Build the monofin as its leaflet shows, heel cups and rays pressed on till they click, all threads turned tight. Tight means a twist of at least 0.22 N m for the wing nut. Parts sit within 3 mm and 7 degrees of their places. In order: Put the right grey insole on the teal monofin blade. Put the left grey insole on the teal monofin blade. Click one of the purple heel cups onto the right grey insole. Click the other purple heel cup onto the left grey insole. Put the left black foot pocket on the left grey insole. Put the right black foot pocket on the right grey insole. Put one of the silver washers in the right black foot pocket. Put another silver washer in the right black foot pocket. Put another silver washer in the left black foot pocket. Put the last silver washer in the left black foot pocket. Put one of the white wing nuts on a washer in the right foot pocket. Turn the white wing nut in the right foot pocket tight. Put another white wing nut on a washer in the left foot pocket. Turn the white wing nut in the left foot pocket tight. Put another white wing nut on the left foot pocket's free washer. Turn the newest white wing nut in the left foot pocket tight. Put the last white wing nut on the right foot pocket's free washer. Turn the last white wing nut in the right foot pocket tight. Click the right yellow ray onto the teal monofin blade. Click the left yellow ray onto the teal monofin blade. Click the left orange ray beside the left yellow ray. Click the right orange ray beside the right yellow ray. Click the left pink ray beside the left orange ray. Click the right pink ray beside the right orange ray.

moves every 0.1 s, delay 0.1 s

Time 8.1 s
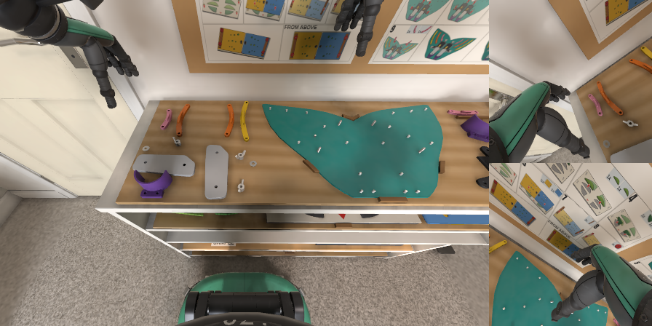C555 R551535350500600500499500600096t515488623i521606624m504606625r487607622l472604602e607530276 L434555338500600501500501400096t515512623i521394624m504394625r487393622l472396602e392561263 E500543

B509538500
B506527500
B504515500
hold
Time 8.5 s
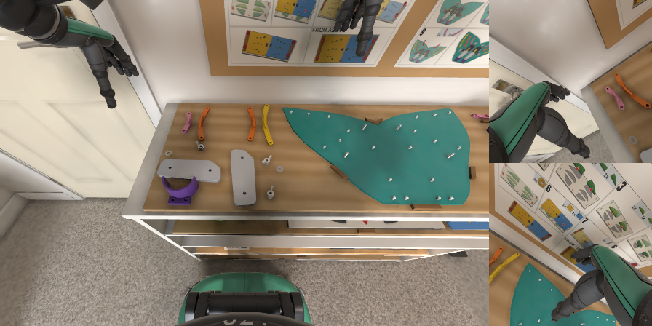C555 R551535350500600500499500600096t515488623i521606624m504606625r487607622l472604602e608530275 L434555338500600500500500400096t515512623i521394624m504394625r487393622l472396602e393561263 E500543

hold
hold
hold
hold
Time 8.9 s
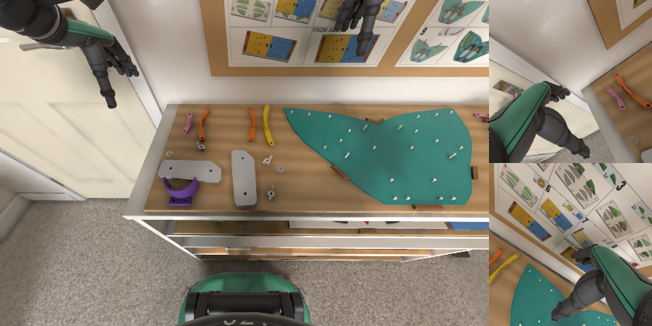C555 R550535350499600500499500600096t515488623i521606624m504606625r487607622l472604602e606530276 L433554338500600501500501400096t515512623i521394624m504394625r487393622l472396602e391561263 E500543

hold
hold
hold
R500504490
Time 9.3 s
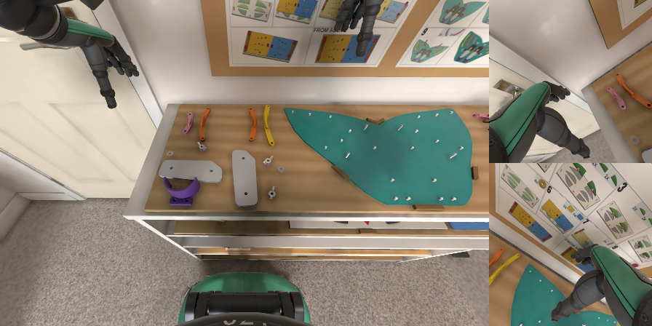C555 R550535350499600500499500600096t515488623i521606624m504606625r487607622l472604602e606530276 L433555338500600501500501400096t515512623i521394624m504394625r487393622l472396602e392561263 E500543

R499507479
R499508466
R500508457
R500511453
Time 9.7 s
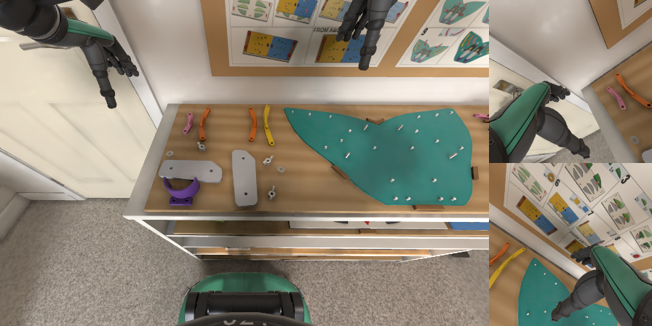C555 R550539337499600501499499600096t515488623i521606624m504606625r487607622l472604602e613532269 L434555338500600501500501400096t515512623i521394624m504394625r487393622l472396602e392561263 E500543

R499514454
R499520461
R499525469
R499525480
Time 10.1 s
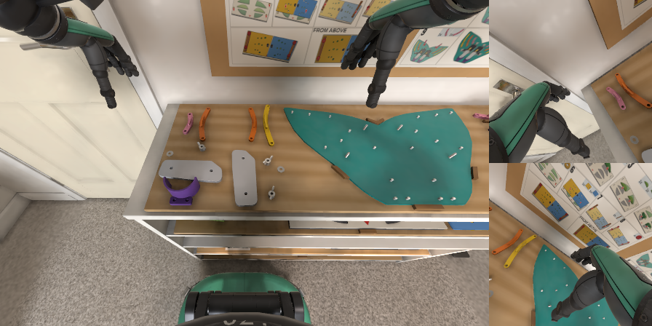C555 R550547322500600501500499600096t515488623i521606624m504606625r487607622l472604602e620533258 L434555338500600501500501400096t515512623i521394624m504394625r487393622l472396602e392561263 E500543

R500521489
R500513496
hold
hold
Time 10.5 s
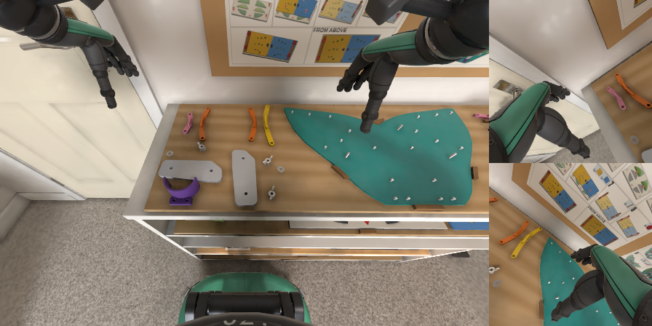C555 R550552319499600500499500600096t515488623i521606624m504606625r487607622l472604602e621534255 L434555338500600501500501400096t515512623i521394624m504394625r487393622l472396602e392561263 E500543

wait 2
R498501499499500501500
R494503497498499504500
R490505494496498507500
R486507491495498509500e501497496
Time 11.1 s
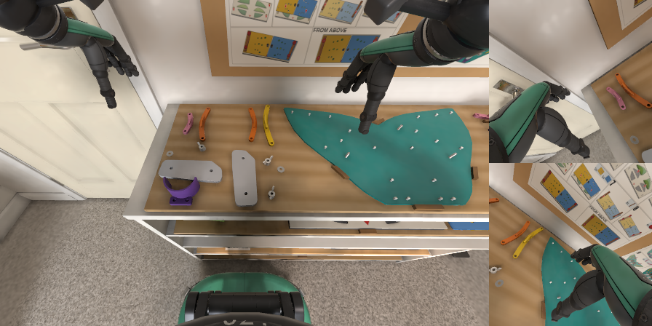C555 R548553318496600498498502600096t515488623i521606624m504606625r487607622l472604602e622535255 L434555338500600501500501400096t515512623i521394624m504394625r487393622l472396602e392561263 E500543

R483508489493498512500e502498495
R479508486491499515500e503499494
R475509483488499518500e503500494
R471506480486500521500e503499493
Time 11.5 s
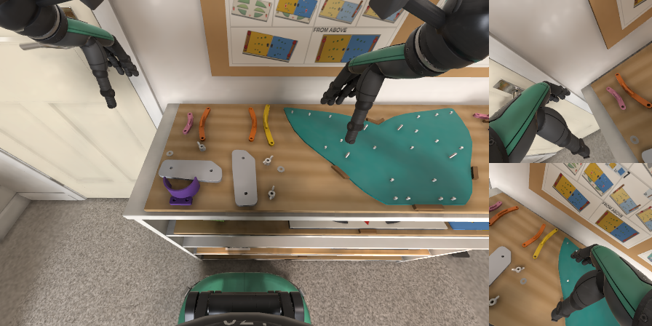C555 R540556312479597487495512599096t515488623i521606624m504606625r487607622l472604602e623534252 L433554338500600501500501400096t515512623i521394624m504394625r488393622l472396602e392561263 E500543

R469503477484501524500e504500491
R467498475482503527500e504498489
R467494475479506529500e505499488
R467486477476508531500e505497488
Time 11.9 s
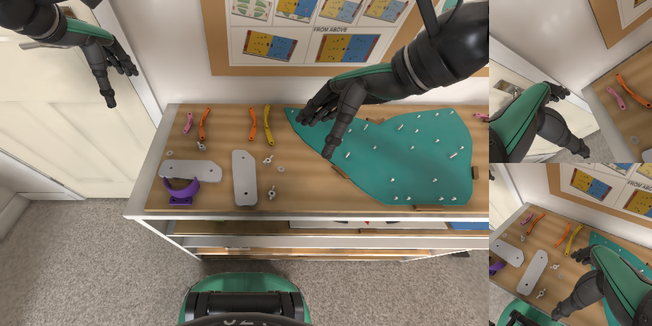C555 R526557302448579467489533594096t515488623i521606624m504606625r487607622l472604602e624534249 L434555338500600501500501400096t515512623i521394624m504394625r487393622l472396602e392561263 E500543

R469480480473511534500e505498486
R473472487470514536500e505497485
R478468494467518536500
R486464505464521537500
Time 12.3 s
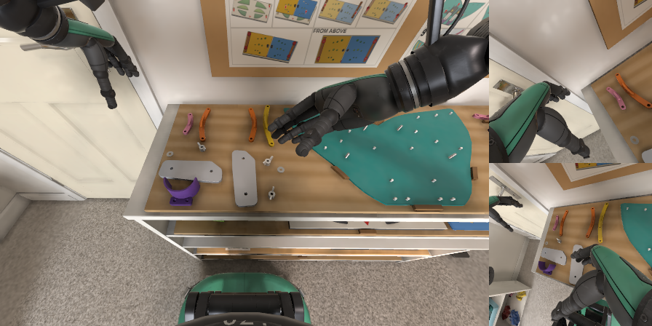C555 R513546295415530456481561577096t515488623i521606624m504606625r487607622l472604602e626533244 L434555338500600501500501400096t515512623i521394624m504394625r487393622l472396602e392561263 E500543

R494463516462524537500
R505466529459527538500
R516468538458529537500
R526469546458530537500
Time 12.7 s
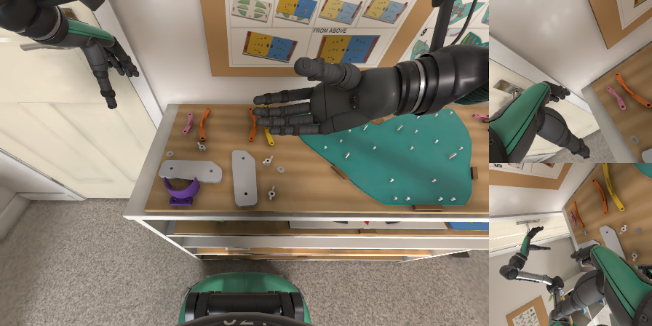C555 R511529304407466491465582545096t515488623i521606624m504606625r487607622l472604602e627533238 L434555338500600501500501400096t515512623i521394624m504394625r487393622l472396602e392561263 E500543

R535470550459530537500
R542475551460529537500
R548485549460528536500
R552497545459528536500
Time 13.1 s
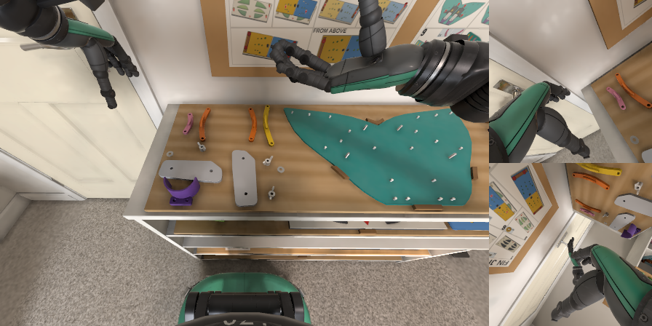C555 R527517326442438553436575518096t515488623i521606624m504606625r487607622l472604602e628531234 L434555338500600501500501400096t515512623i521394624m504394625r487393622l472396602e392561263 E500543

R554509539458528536500
R553521530458527534500
R550531520459526533500
R545538510459525532500
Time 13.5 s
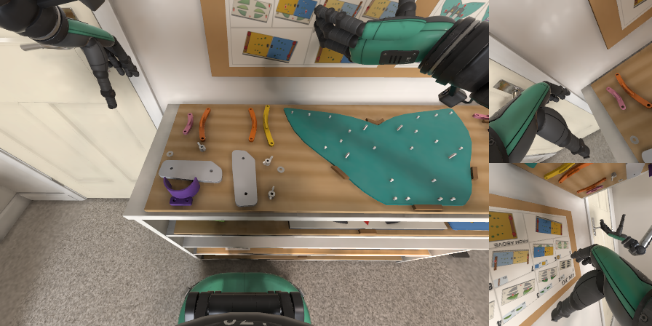C555 R551524343495469595411545510096t515488623i521606624m504606625r487607622l472604602e628530230 L434555338500600501500501400096t515512623i521394624m504394625r487393622l472396602e392561263 E500543

R538542499460524530500
R532544490460523528500
R529539483462524527500
R530529480465525527500
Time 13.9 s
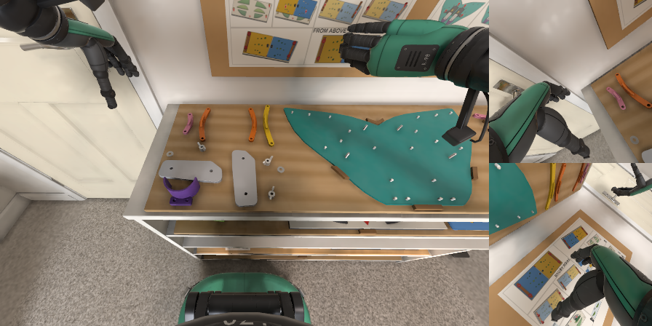C555 R567544342528530591404515525096t515488623i521606624m504606625r487607622l472604602e629528227 L434555338500600501500501400096t515512623i521394624m504394625r487393622l472396602e392561263 E500543

R533515480469526527500
R533503480472526526500
R528495478475525525500
R521491477477522524500
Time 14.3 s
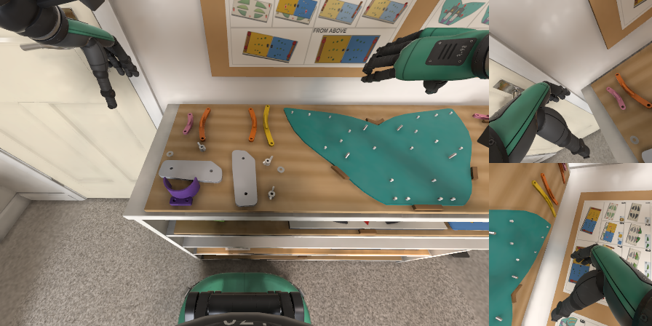C555 R580551333535576555416498555096t515488623i521606624m504606625r487607622l472604602e629525223 L433555338500600501500501400096t515512623i521394624m504394625r487393622l472396602e392561263 E500543

R515489476479520522500
R510487476481517520500
R506486478484514517500
R504486479486511515500
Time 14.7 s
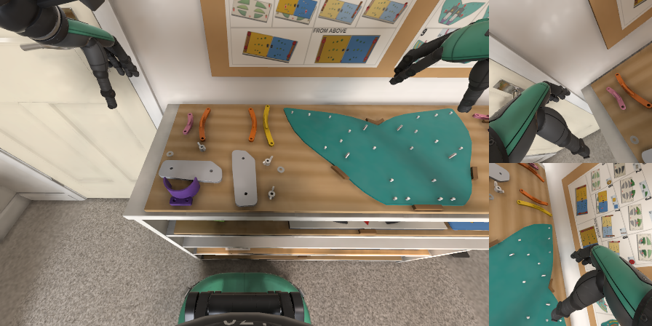C555 R585547322519596523435495576096t515488623i521606624m504606625r487607622l472604602e628524220 L434555338500600501500501400096t515512623i521394624m504394625r487393622l472396602e392561263 E500543

R502486482488509513500
R501488484490507511500
R500490487492506508500
R500492490494504506500
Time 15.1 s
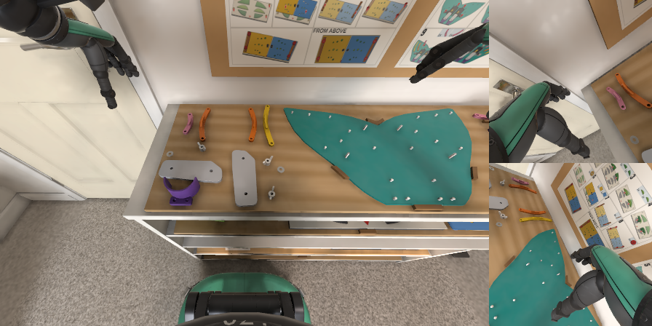C555 R586542314503600506445497584096t515488623i521606624m504606625r487607622l472604602e628523218 L434555338500600501500501400096t515512623i521394624m504394625r487393622l472396602e392561263 E500543

R500495494496502504500
R500497498498501502500
hold
hold
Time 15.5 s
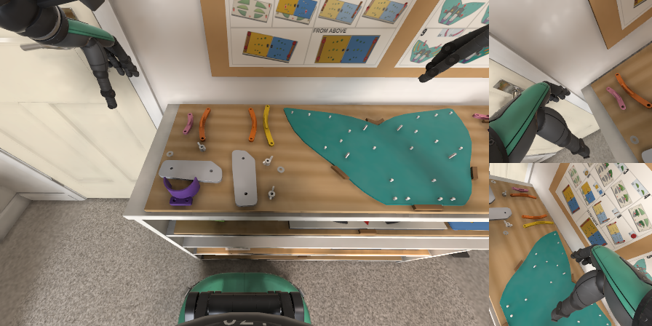C555 R585540311499600501448499585096t515488623i521606624m504606625r487607622l472604602e628523219 L434555338500600501500501400096t515512623i521394624m504394625r487393622l472396602e392561263 E500543

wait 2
Ri501500500r500489501l500498501
Ri502500500m501500500r500458494l502476507
Rm502500500r502436467l506446496
Ri502500500m502500500r503447447l507438468
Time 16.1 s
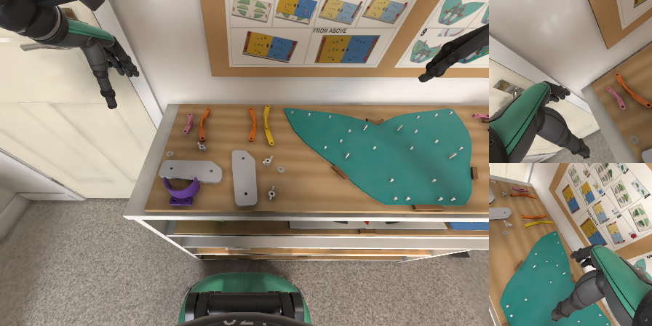C555 R585540311499600501448499585096t515488623i522605624m504606625r487579621l473591608e628523219 L434555338500600501500501400096t515512623i521394624m504394625r487393622l472396602e392561263 E500543

R500500499r502475453l504461454
Rl502487464
hold
Ri500498501r500500497l501500494
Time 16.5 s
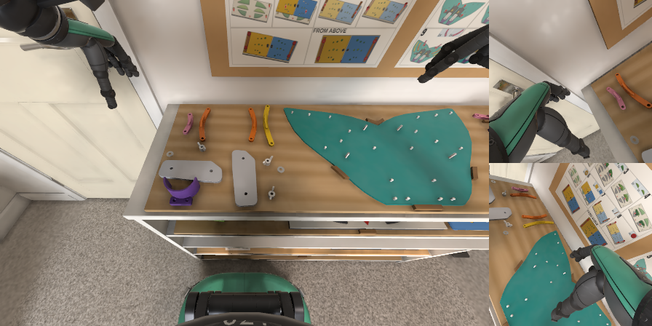C555 R585541311499600501448499585096t515488623i524605624m506606625r490540568l478539564e628523218 L434555338500600501500501400096t515512623i521394624m504394625r487393622l472396602e392561263 E500543

R493502500500497500500t500506501i500491501m500494500 L498493498e497494500
R482506499500493500500t500511501i500486501m500488500 L496483494500501500500e492485500
R467511497500489500500t500511501i500488500m500488500 L490477488500506500500e482477491
R455515496500485500500t500512500i500491499m500488500 L484480480500513500500e475477478
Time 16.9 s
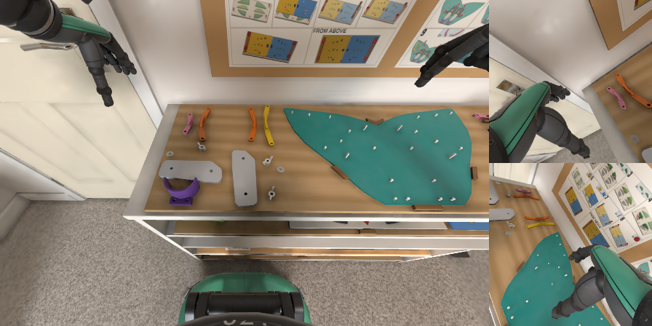C555 R581542311499600501443499582085t515496624i524594626m506598625r490540566l479539560e628524221 L432550336500600501499501400096t515512623i521394624m504394625r488393622l472396602e388556261 E500543

R448516496500482500500t500506500i500496500m500495500 L479486475500517500500e474483467
R447517496500481500500t500506500i500497500m500495500 L477492472500519500500e478491463
R447518496500481501500t500505500i500497500l500500499 L476497471500519500500e482495462
R447519496500481501500t500516500i500491500m500493499r500501498l500500498 L477500471500519500500e486500463
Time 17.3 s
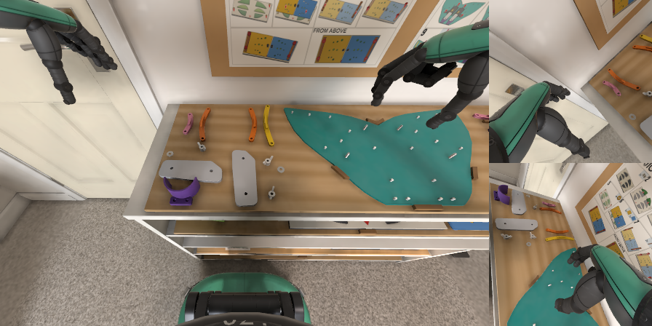C555 R560549309499600500424499565069t515504624i524588625m506590625r490540566l479539560e628529233 L424546326499600501476501403096t515512623i521394624m504394625r487393622l472396602e379551247 E500543

R448518497500481501500t500504500i500498500m500498500r500501500l500500499 L478502473500518500500e493508470
R447517497500481500500t500498500i500502500 L479503474499517500500
R447518496500481500500r500500501l500500501 L482507478499514500500
R447517496501481501500 L486511484499509500500
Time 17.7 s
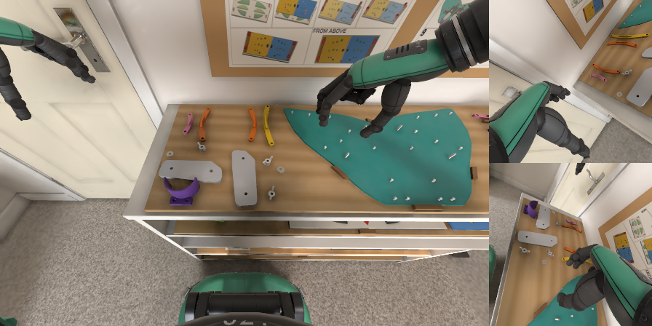C555 R539556308499600500410499543061t515510624i524585625m506587625r490541566l478539559e623537252 L416546315499600502453501412096t515512623i521394624m504394625r487393622l472396602e378556238 E500543

R448518496501481501500 L492510491499505500500
R448517496501482501500 L496505496
R449519496500482501500 L499501499
R450522496500481501500
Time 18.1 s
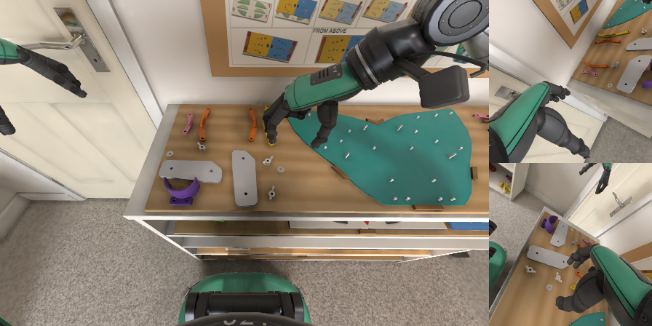C555 R517564306498600500402498517065t515507624i524587625m506587625r490540566l478539560e610546269 L413549312500600501447501415096t515512623i521394624m504394625r487393622l472396602e379560236 E500543

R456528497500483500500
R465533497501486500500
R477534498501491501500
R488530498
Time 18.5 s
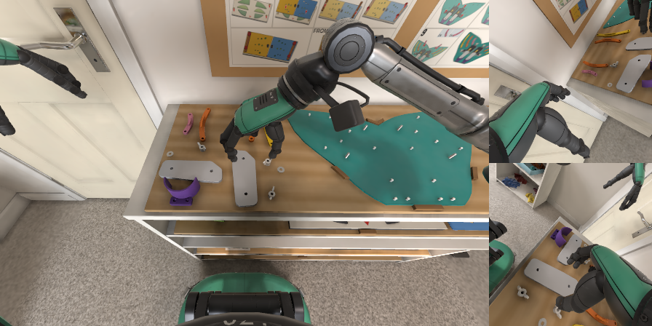C555 R501576304499600499400499495065t515507624i524587625m506587625r490540566l478539560e599553278 L413550312500600501447501415096t515512623i521394624m504394625r487393622l472396602e379560236 E500543

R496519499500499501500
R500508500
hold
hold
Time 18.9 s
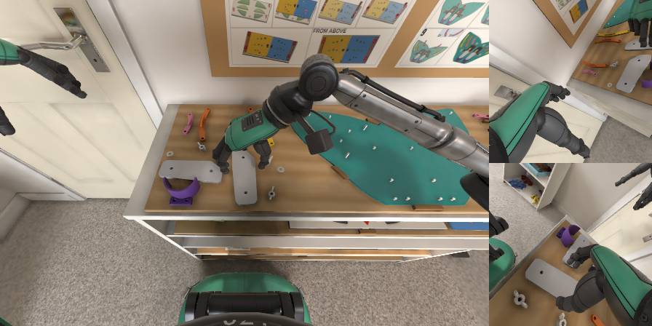C555 R499583304498600500400498493065t515507624i524587625m506587625r490540566l478539560e598556277 L413550312500600501447501415096t515512623i521394624m504394625r487393622l472396602e379560236 E500543

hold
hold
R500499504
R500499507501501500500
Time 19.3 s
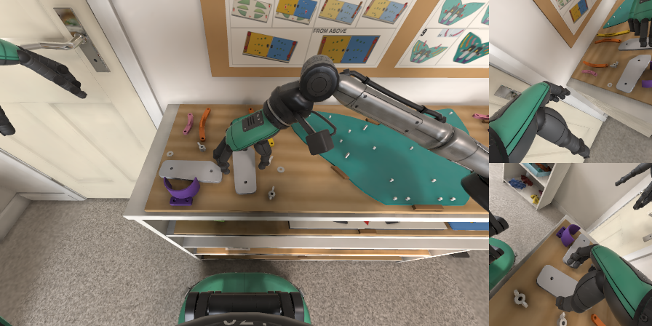C555 R499582304498600500400498493065t515507624i524587625m506587625r490540566l478539560e598556277 L413550312500600501447501415096t515512623i521394624m504394625r487393622l472396602e379560236 E500543

R500499506
hold
hold
hold
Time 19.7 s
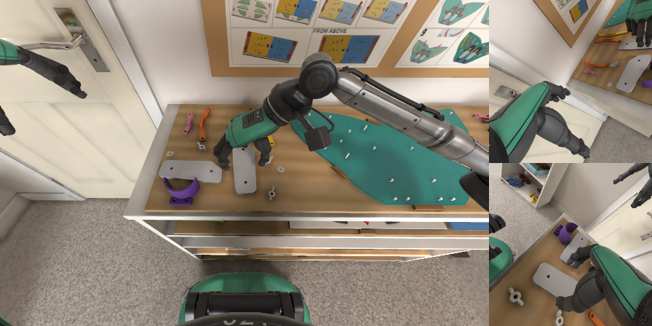C555 R499582306498600500400498494065t515507624i524587625m506587625r490540566l478539560e598555277 L413550312500600501447501415096t515512623i521394624m504394625r487393622l472396602e379560236 E500543

R503507501499500500500
R506514501
R505512501
hold
R500500500
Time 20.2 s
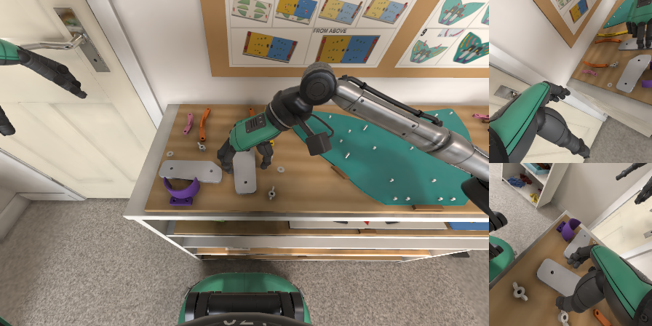C555 R500586307498600499400498494065t515507624i524587625m506587625r490540566l478539560e599557276 L413550312500600501447501415096t515512623i521394624m504394625r487393622l472396602e379560236 E500543

hold
hold
R500502500
R500505500
R500506499
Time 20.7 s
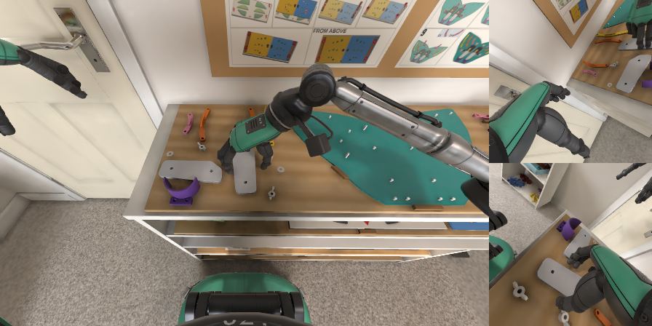C555 R500587307498600500400498494065t515507624i524587625m506587625r490540566l478539560e599557276 L413550312500600501447501415096t515512623i521394624m504394625r487393622l472396602e379560236 E500543

R500506499
R500505500
R500506500
R500506500
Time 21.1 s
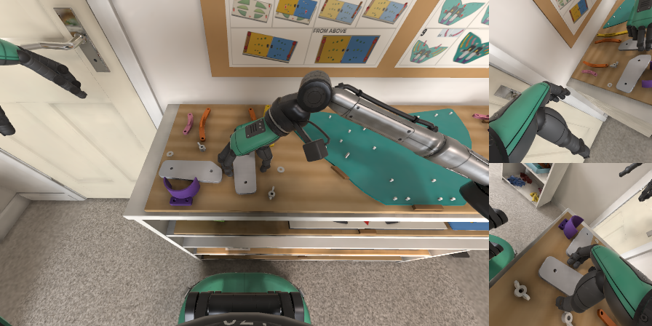C555 R500590307498600500400498494065t515507624i524587625m506587625r490540566l478539560e599558275 L413550312500600501447501415096t515512623i521394624m504394625r487393622l472396602e379560236 E500543

R500506500
R500500500
hold
hold
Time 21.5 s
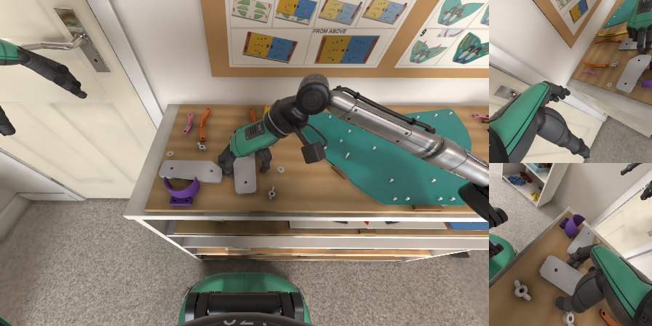C555 R500590307498600500400498494065t515507624i524587625m506587625r490540566l478539560e599558275 L413550312500600501447501415096t515512623i521394624m504394625r487393622l472396602e379560236 E500543

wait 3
Rt500501500i500499500m500499500
Rt500506500i500495500m500495500
hold
Ri500495500m500495500
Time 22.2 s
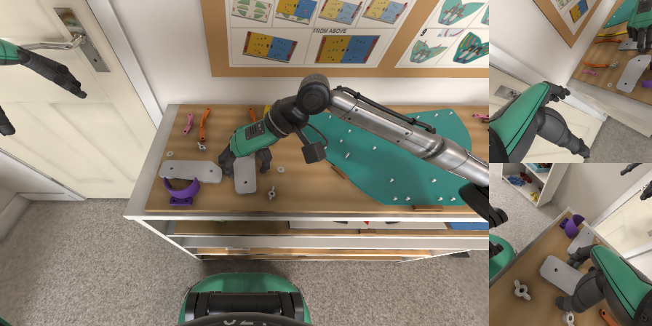C555 R500590307498600500400498494059t515509624i524583625m506583625r490540566l478539560e599558275 L413550312500600501447501415096t515512623i521394624m504394625r487393622l472396602e379560236 E500543

Rt500505500i500495500m500495500
Rt500505500i500495500m500495500
Ri500495500m500495500
Rt500505500i500495500m500495500
